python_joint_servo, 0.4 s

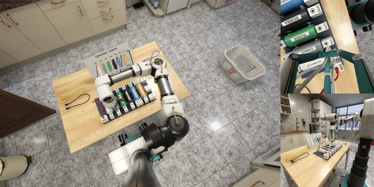R joints 79 22 -82 114 -99 97 143, 350 35 188, -1 0 -100, -62 79 0, 2, tips 0 -7 200, 5 2 200, -8 5 201. Torso joints 383. Base. Camera 46 -29 1122, 32 -16 -93, -44 -90 0
arm.servo_j([1.384, 0.381, -1.438, 1.993, -1.724, 1.701, 2.493])
arm.gripper.move(0.002)
arm.move_thumb(0.000, -0.007, 0.200)
arm.move_index(0.005, 0.002, 0.200)
arm.move_middle(-0.008, 0.005, 0.201)
torso.move(0.383)
base.move(0.000, 0.000, 0.000)

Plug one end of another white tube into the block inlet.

arm.servo_j([1.332, 0.369, -1.494, 1.972, -1.796, 1.652, 2.512])
arm.gripper.move(0.022)
arm.move_thumb(0.000, 0.013, 0.192)
arm.move_index(-0.017, -0.010, 0.189)
arm.move_middle(0.017, -0.010, 0.189)
